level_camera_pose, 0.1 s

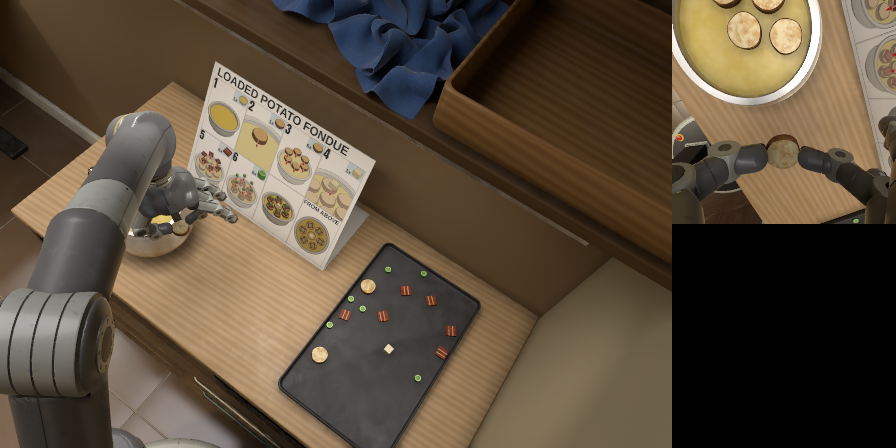R -238 973 541, 5 100 2, 88 -5 48, 26, tips 0 -27 158, 30 101 174, 0 23 161, -30 100 173. Base. Camera 1923, 7 87 50, 100 -8 0
R441743385505600502588495548026t500500500i500500500m500500500r500500500 B500500500

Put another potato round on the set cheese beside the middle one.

R431745394505600503585495553011t500503499i500501500m500495498
